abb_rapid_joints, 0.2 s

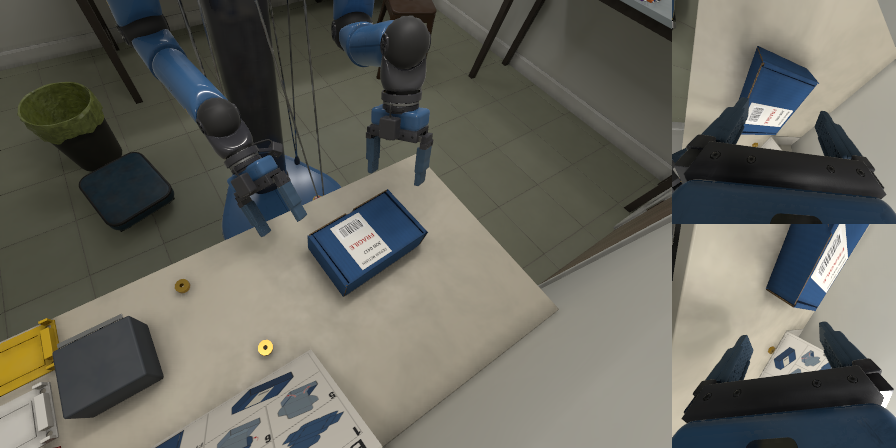R joints -8 -25 119 0 -39 55, 458 -161 895, 81 12 -57, 38 63 67, 94. L joints -18 2 120 1 -95 -51, 500 77 962, 43 -15 -89, 85 39 35, 94. Torso joints 720. Base. Camera 773 -260 1453, -40 30 -87, 51 86 6
T_ROB_R: MoveAbsJ [-8.2,-25.1,118.8,0.2,-38.8,54.8], vmax, fine, tool0;
T_ROB_R: g_MoveTo 94.0;
T_ROB_L: MoveAbsJ [-17.9,2.3,119.9,0.6,-94.9,-50.7], vmax, fine, tool0;
T_ROB_L: g_MoveTo 94.0;
Set_torso [719.9];
Set_base [0.0,0.0,0.0];

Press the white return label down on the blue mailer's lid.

Stop;
